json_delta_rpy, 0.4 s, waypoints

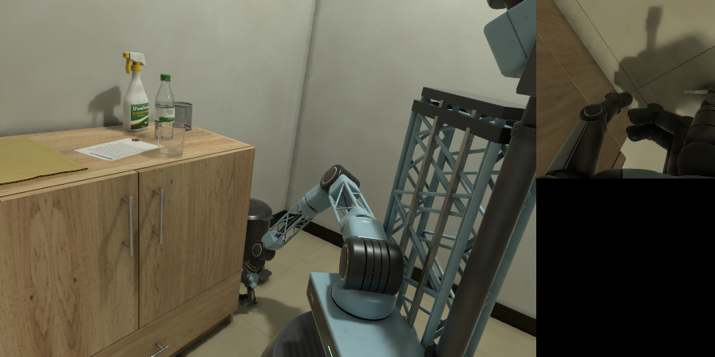R 354 -601 56, 43 4 -90, -90 -5 -44, 0, tips 0 0 176, 30 128 154, 0 14 133, -30 14 133. Camera 470 762 1150, -15 -93 -34, -99 11 12

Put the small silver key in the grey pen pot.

{"arm": {"position": {"x": -7.9, "y": -0.4, "z": 17.3}, "rotation": {"roll": -2.3, "pitch": -0.2, "yaw": 5.5}, "thumb": {"thumb_x": 0.0, "thumb_y": -0.6, "thumb_z": -0.3}, "index": {"index_x": 0.0, "index_y": -1.9, "index_z": 1.8}, "middle": {"middle_x": 0.0, "middle_y": 0.3, "middle_z": -0.6}, "ring": {"ring_x": 0.0, "ring_y": 0.4, "ring_z": 0.5}}}
